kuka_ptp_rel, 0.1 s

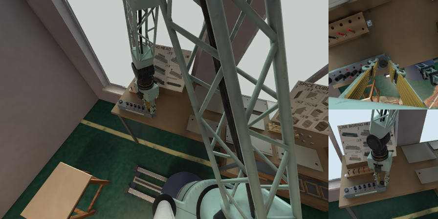R joints -49 40 123 1 17 74, 446 479 87, 0 0 -100, -43 -90 0, 38. Torso joints 225. Base. Camera 46 233 781, 52 18 -84, 33 -94 0

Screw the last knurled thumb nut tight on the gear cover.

PTP_REL {A1 0.01, A2 0.00, A3 -0.02, A4 0.06, A5 0.03, A6 -8.91}
